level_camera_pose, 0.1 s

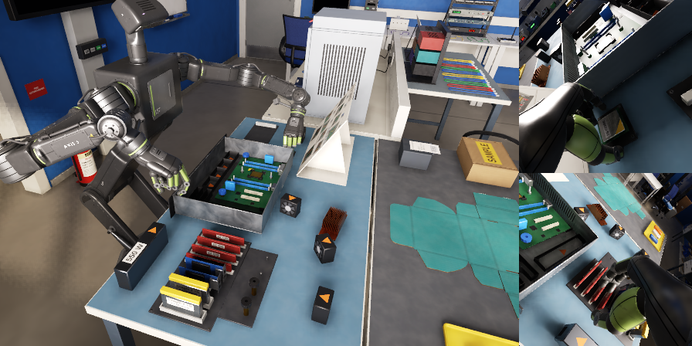R -225 555 742, 1 100 0, 100 -1 -5, 36, tips 15 21 124, 24 72 125, 6 72 125, -10 40 66, -22 39 60. L 143 716 1266, -1 100 -2, 30 2 95, 42, tips 15 -8 125, 15 -87 126, 6 -43 75, -10 -40 66, -22 -39 59. Base. Camera 745, 2 56 83, 100 -3 0
R444639435501600500600499495036t500500500i500500500m500500500r500500500l500500500 L536679567499600498530502595042t500500500i500500500m500500500r500500500l500500500 B500500500

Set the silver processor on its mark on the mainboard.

Rl501500500 L536682566499600498531502595042
